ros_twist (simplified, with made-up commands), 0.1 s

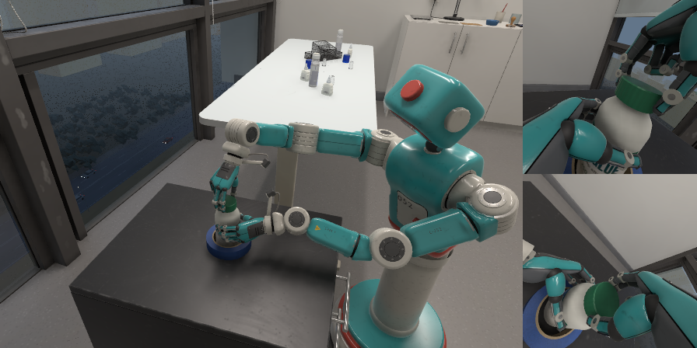R 540 -180 130, -1 0 -100, 85 52 -1, 35, tips 10 10 82, 16 55 83, 4 55 83, -7 26 40, -14 26 36. L 542 -176 76, 39 -89 -24, -92 -40 0, 53, tips 10 3 82, 14 -59 83, 3 -60 83, -8 -60 80, -18 -57 73. Camera 784 378 591, -43 -73 -53, -87 49 4

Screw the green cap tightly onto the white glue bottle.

right_twist: {linear: {x: -0.004, y: 0.001, z: -0.006}, angular: {x: 0.00, y: -0.02, z: -1.82}}
right_gripper: {position: 0.020}
right_thumb: {thumb_x: 0.000, thumb_y: 0.000, thumb_z: 0.000}
right_index: {index_x: 0.000, index_y: 0.000, index_z: 0.000}
right_middle: {middle_x: 0.000, middle_y: 0.000, middle_z: 0.000}
right_ring: {ring_x: 0.000, ring_y: 0.001, ring_z: -0.010}
right_little: {little_x: 0.000, little_y: 0.000, little_z: 0.000}
left_twist: {linear: {x: 0.000, y: 0.000, z: 0.000}, angular: {x: 0.00, y: 0.00, z: 0.00}}
left_gripper: {position: 0.038}
left_thumb: {thumb_x: 0.000, thumb_y: 0.000, thumb_z: 0.000}
left_index: {index_x: 0.000, index_y: 0.000, index_z: 0.000}
left_middle: {middle_x: 0.000, middle_y: 0.000, middle_z: 0.000}
left_ring: {ring_x: 0.000, ring_y: 0.000, ring_z: 0.000}
left_little: {little_x: 0.000, little_y: 0.000, little_z: 0.000}
